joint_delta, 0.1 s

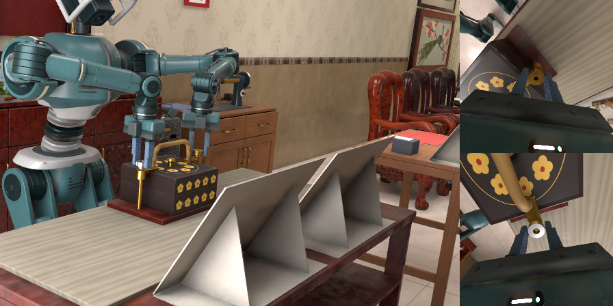R joints 102 38 -104 110 -83 80 165, 419 -130 1002, 0 0 -100, 100 -8 0, 34. L joints 100 36 -102 109 95 -82 -162, 421 121 999, 0 0 -100, 81 59 0, 32. Torso joints 434. Base. Camera 1483 -1350 1406, -53 82 -22, 83 56 9

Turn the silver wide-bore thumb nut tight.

R500500500500500500500509 L501499500499502499502511 B500500500
